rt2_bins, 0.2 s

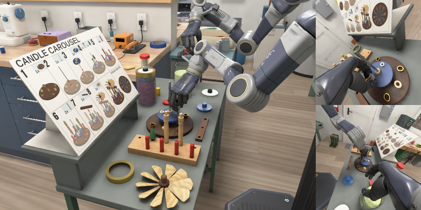R 454 -231 1038, -25 17 -95, 43 90 5, 33, tips 15 22 124, 24 71 125, 7 71 125, -10 40 66, -21 40 59. L 492 44 896, 6 -3 -100, -57 -82 0, 17, tips 15 -30 125, 23 -64 125, 7 -62 126, -10 -42 58, -22 -41 53. Base. Camera 350 927 1380, 22 -85 -47, -97 -23 -2

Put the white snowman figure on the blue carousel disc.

0 128 128 128 128 128 128 167 128 128 128 128 128 128 128 128 128 128 128 128 128 128 128 128 128 127 127 126 128 248 128 128 128 128 128 128 128 128 128 128 128 128 128 128 128 128 128 128
